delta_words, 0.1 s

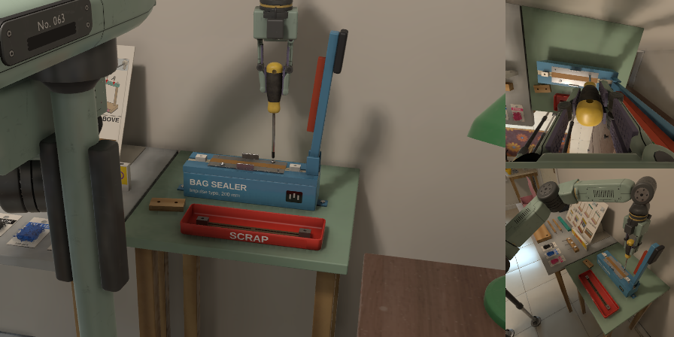R 54 395 1285, 2 100 0, 100 -2 -5, 30. Base. Camera 642, 1 41 91, 100 -3 0

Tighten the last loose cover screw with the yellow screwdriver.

R left 2 near 1 tipnear 1 ccw 29 close 30 B500500500
